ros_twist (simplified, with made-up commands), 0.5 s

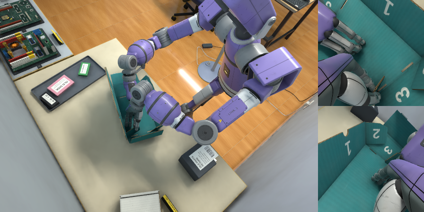R 509 -54 14, 10 3 -99, 3 100 3, 96, tips 15 -14 121, 21 106 124, 5 107 125, -13 107 122. L 551 104 61, 29 68 -68, -4 72 70, 24, tips 21 -43 124, 19 -62 127, 7 -101 127, -12 -99 124. Base. Camera 667 467 960, -26 -42 -87, -93 35 10

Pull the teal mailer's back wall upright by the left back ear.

right_twist: {linear: {x: 0.000, y: 0.000, z: 0.000}, angular: {x: 0.00, y: 0.00, z: 0.00}}
right_gripper: {position: 0.090}
right_thumb: {thumb_x: 0.000, thumb_y: 0.000, thumb_z: 0.000}
right_index: {index_x: 0.000, index_y: 0.000, index_z: 0.000}
right_middle: {middle_x: 0.000, middle_y: 0.000, middle_z: 0.000}
right_ring: {ring_x: 0.000, ring_y: 0.000, ring_z: 0.000}
left_twist: {linear: {x: -0.003, y: -0.001, z: -0.025}, angular: {x: 0.15, y: 0.00, z: -0.01}}
left_gripper: {position: 0.012}
left_thumb: {thumb_x: -0.002, thumb_y: 0.002, thumb_z: 0.001}
left_index: {index_x: 0.000, index_y: 0.002, index_z: -0.003}
left_middle: {middle_x: 0.000, middle_y: 0.000, middle_z: 0.000}
left_ring: {ring_x: 0.000, ring_y: 0.000, ring_z: 0.000}
cmd_vel: {linear: {x: 0.000, y: 0.000}, angular: {z: 0.000}}
